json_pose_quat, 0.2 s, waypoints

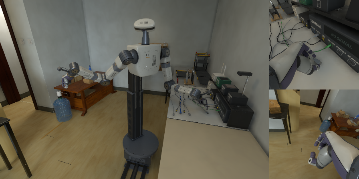R -191 -693 287, 5 -33 -94, -99 -13 0, 11, tips 17 28 106, 17 66 108, 7 43 74, -10 40 66, -21 39 59. L 530 364 69, 46 20 -87, 38 -92 -1, 14, tips 15 -26 125, 15 -68 125, 6 -43 74, -10 -40 66, -22 -39 60. Base. Camera 1029 -828 719, -75 54 -39, 59 81 -1
{"right": {"position": [-0.191, -0.693, 0.287], "rotation": [0.110, 0.741, -0.650, 0.127], "gripper": 0.011, "thumb": [0.017, 0.028, 0.106], "index": [0.017, 0.066, 0.108], "middle": [0.007, 0.043, 0.074], "ring": [-0.010, 0.040, 0.066], "little": [-0.021, 0.039, 0.059]}, "left": {"position": [0.530, 0.364, 0.069], "rotation": [0.053, -0.948, -0.187, -0.253], "gripper": 0.014, "thumb": [0.015, -0.026, 0.125], "index": [0.015, -0.068, 0.125], "middle": [0.006, -0.043, 0.074], "ring": [-0.010, -0.040, 0.066], "little": [-0.022, -0.039, 0.060]}, "base": [0.000, 0.000, 0.000]}

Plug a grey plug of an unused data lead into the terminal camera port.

{"right": {"position": [-0.191, -0.692, 0.288], "rotation": [0.111, 0.740, -0.651, 0.127], "gripper": 0.012, "index": [0.018, 0.066, 0.108], "ring": [-0.010, 0.041, 0.066]}, "left": {"position": [0.524, 0.368, 0.067], "rotation": [0.031, -0.960, -0.103, -0.257], "index": [0.015, -0.068, 0.126], "middle": [0.006, -0.044, 0.074], "little": [-0.021, -0.039, 0.060]}}
